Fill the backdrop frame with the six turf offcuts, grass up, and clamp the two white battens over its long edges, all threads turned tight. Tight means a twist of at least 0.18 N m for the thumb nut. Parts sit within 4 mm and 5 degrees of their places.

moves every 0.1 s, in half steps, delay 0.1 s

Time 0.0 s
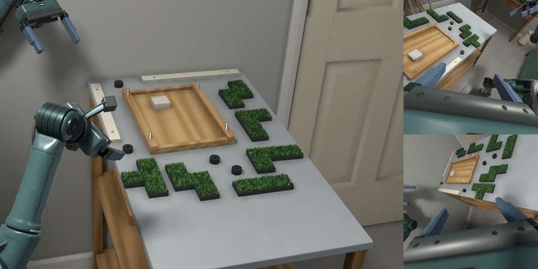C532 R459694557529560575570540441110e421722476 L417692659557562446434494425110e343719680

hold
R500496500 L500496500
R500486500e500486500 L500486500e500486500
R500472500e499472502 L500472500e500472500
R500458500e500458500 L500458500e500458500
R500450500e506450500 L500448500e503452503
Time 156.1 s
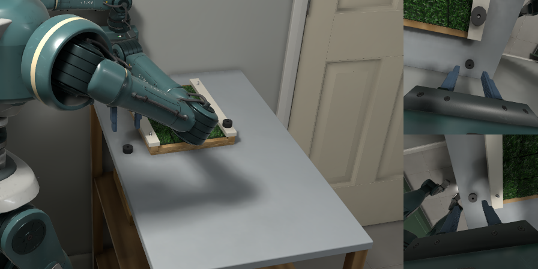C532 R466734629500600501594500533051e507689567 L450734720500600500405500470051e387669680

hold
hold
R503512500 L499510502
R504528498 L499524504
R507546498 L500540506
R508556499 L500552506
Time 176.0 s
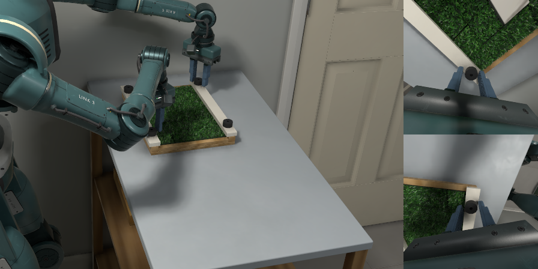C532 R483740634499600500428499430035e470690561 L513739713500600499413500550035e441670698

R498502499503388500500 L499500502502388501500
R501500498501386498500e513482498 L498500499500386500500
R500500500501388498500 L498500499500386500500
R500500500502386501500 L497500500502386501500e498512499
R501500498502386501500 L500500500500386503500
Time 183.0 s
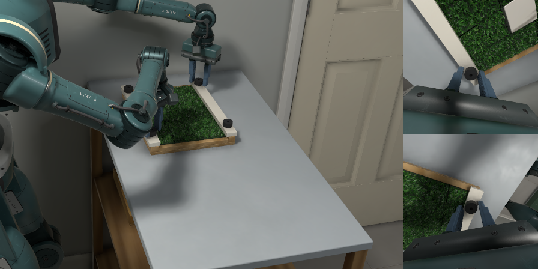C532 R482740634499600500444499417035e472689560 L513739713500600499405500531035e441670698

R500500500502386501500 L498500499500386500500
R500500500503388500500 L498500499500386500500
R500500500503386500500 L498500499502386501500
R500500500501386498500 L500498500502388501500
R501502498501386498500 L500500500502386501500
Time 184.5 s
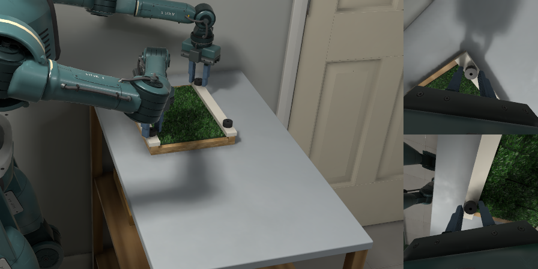C532 R483740634498600500561501579035e480673561 L513739712500600499593500463035e440673698

R500500500502388501500e502494501 L500500500502388501500
R500500500503388500500 L500500500502388501500e502512494
R497500500501388498500 L502500501502388501500
R500500500501386498500 L502500501500386503500
R500500500500386500500 L502500501502388501500
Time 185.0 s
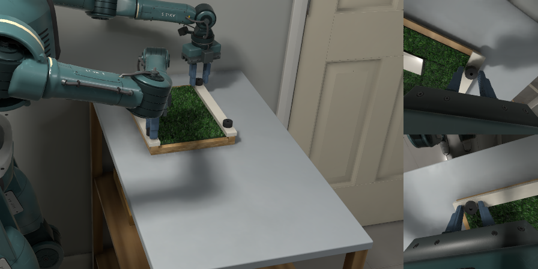C532 R483740634499600500464499593035e481670561 L513739712500600499579501561035e440675696

R500500500502392501487 L502500501500392500488
R497500500502432501500 L499500502500430500500
R500500500
R500500500500496500500
R500500500500508500500 L498500499500508500500
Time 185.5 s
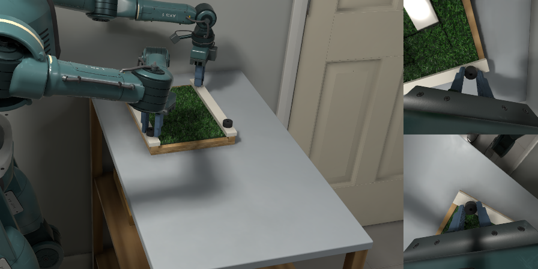C532 R483740634498600500412498547027e482668562 L514739713500600499520501598027e441675696

R500500500498546499500 L498500499500546500500
R500500500498588499500 L498500499500588500500
R500500500498608499500 L497500497498610499500
R501500498499612502500 L497500497498614499500
R501500498499614502500e495518496 L498500499498614499500
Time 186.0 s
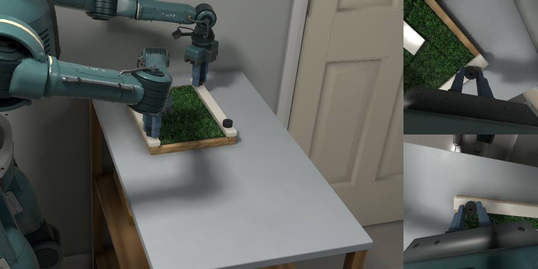C532 R483740634499600500446499584027e482669562 L513739712500600499566501575027e440675696

R503500500497614500500 L498500499500616500500
R503500500497614500500 L498500499500614500500
R503500500497614500500 L498500499498612499500
R501500498498614499500 L498500499498614499500
R501500498498612499500 L497500500498614499500
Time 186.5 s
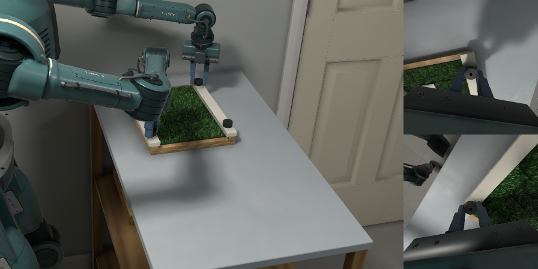C532 R483740634498600500545501589026e480673561 L513739712500600499598500482027e440673697

R501500498497616500500 L499500502498616499500
R501500498499614502500 L500500500498614499500
R501498498499612502500 L500500500498612499500
R501498498499614502500e493522496 L500500500498612499500
R500498500497614500500 L500500500497612497500
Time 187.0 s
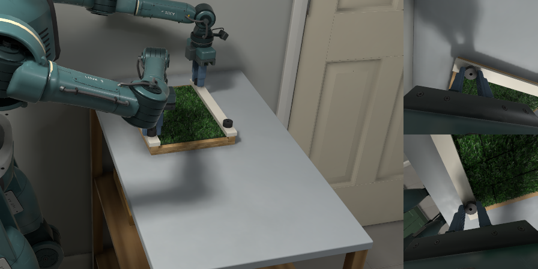C532 R483740634499600500600501508026e479676560 L513739713499600499535500406027e440672698

R499498502497614500500 L500500500497614497500
R499498502499612502500 L500500500497614497500
R499498502500612500500 L501500498498614499500
R499498502500614500500 L501500498498614499500
R499498502499614502500 L501500498498614499500
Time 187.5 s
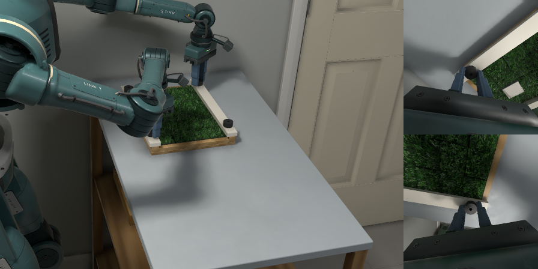C532 R483741634499600500558501419026e477682560 L513739713500600499439499421026e440671699

R499498502499614502500e482526503 L501500498498614499500
R497498503499612502500 L501500498497612500500
R497498503499614502500 L500502500497614500500
R499496502499614502500 L501502498498614499500
R499496502497614500500 L501502498498616499500
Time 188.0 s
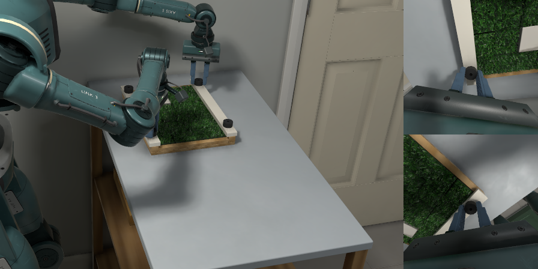C532 R483741634498600500461500408026e473688560 L513739713500600499401500511026e441670698

R500496503497612500500 L501502498498614499500
R500496503499614502500 L501502498498614499500
R500496503500606500500 L500500497498606499500
R499496504500570500500 L500500497498570499500
hold
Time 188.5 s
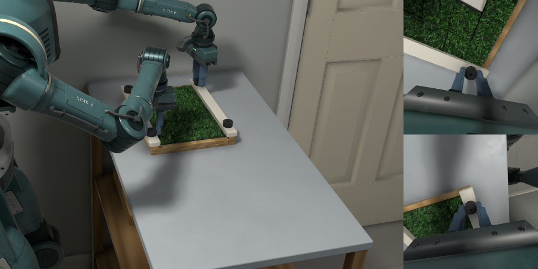C532 R483741634499600499401499485026e468693562 L513739713499600499458500591026e441669698

R500496503502504501500
hold
R502496501502500501510 L500500497498500499509
hold
hold
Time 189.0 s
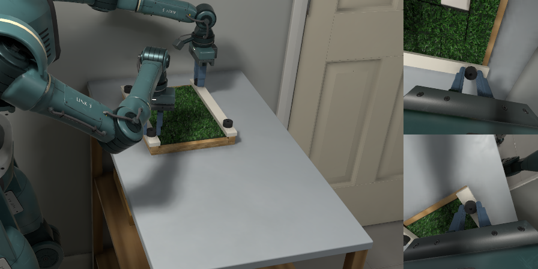C532 R483741634499600500400499497030e467694562 L513739712500600499469501595031e441669698

R498500499500498500500 L500500503
R498502499500490500500 L500500503500492500500
R498502499500454500500 L500500500502454501500
R500502500500412500500 L500500500502412501500
R501500498501390498500e518482494 L500500500502390501500
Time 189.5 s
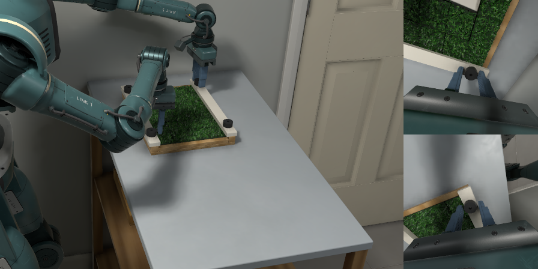C532 R482740634498600500403498475036e468693562 L513739713500600499449500586035e441669698

R501500498503386500500 L499500502500386503500
R498502499503388500500 L499500502499386502500e498510499
R501500498501386498500 L499500502502384501500
R500500500501386498500 L499500502502386501500
R500500500501384498500 L500500500502386501500
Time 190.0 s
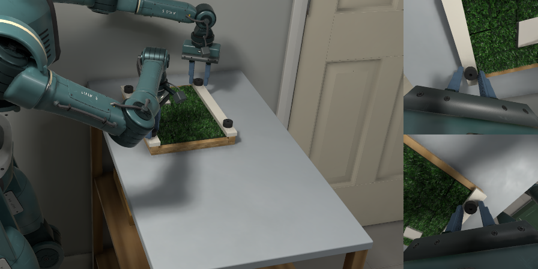C532 R483740634499600500471500404036e473688560 L513739713499600499400499501035e441671698

R498502499500386500500 L497500500502386501500
R501500498502386501500 L498500499502386501500
R500500500503388500500 L498500499502386501500
R501500498503388500500 L500500497502386501500
R500500500501386498500 L498500499502388501500
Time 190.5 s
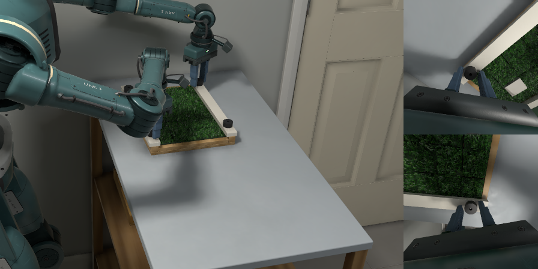C532 R482741634499600500567501426036e477681560 L513739713500600499448499415035e440671698

R503500500501386498500e506486502 L500500500502388501500
R500500500500386500500 L500500500502386501500
R500500500502388501500 L500500497502386501500
R500500500503388500500 L500500497500388503500
R500500500503386500500 L500500500502386501500
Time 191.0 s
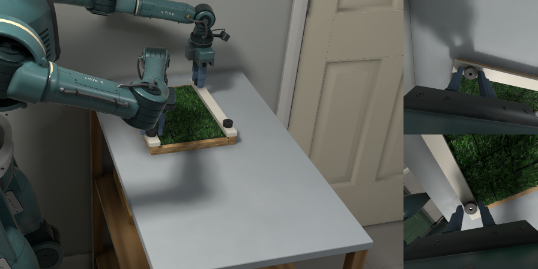C532 R483740634498600500598502519036e479677560 L513739712500600499546499411035e440672698

R500500500501386498500 L503500500502386501500
R502500501500386500500 L503500500502386501500
R500500500502386501500 L503500500502386501500
R500500500502388501500 L500500500502386501500
R500500500503386500500 L500500500500386500500e498512496
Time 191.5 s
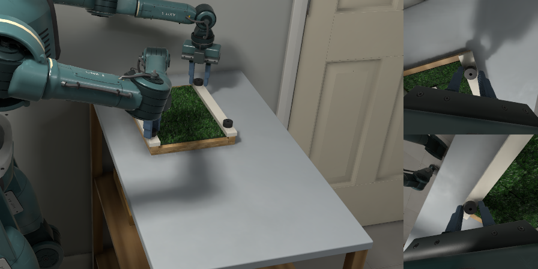C532 R483740634498600500534501594036e481672561 L513739712499600499600501494035e441673697

R499500502503386500500e502494501 L500500500502386501500
R500500500501386498500 L500500500502386501500
R498502499501386498500 L503500500502386501500
R499500502500386500500 L502500501502386501500
R499500502502392501487 L502500501500394503488
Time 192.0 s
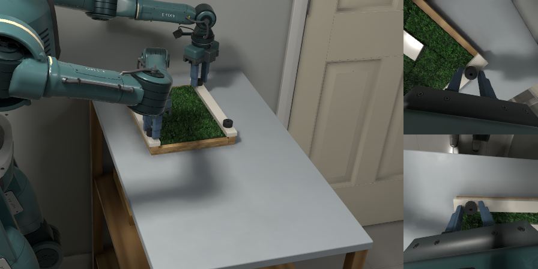C532 R483741634499600500437499578036e482669562 L513739712500600499557501582035e440675696

R500498500502432501500 L500500503500432500500
R501500498500474500500
R498500499500496500500 L498500499500496500500
R498500499500508500500 L498500499500508500500
R500500500500546500500 L498500499500546500500
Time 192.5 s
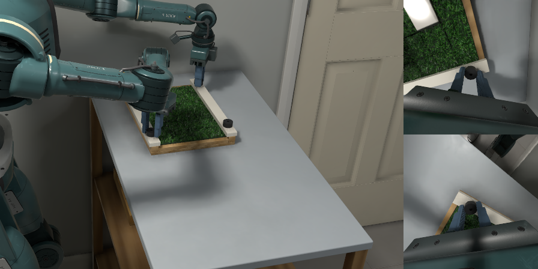C532 R483740634498600500412498547026e482668562 L514739712500600499520501598027e441676696

R500500500497588500500 L498500499498588499500
R500500500497608500500 L498500499498610499500
R500500500500612500500 L498500499498614499500
R500500500500614500500e497518495 L498500499498614499500
R500500500499614502500 L498500499500614500500
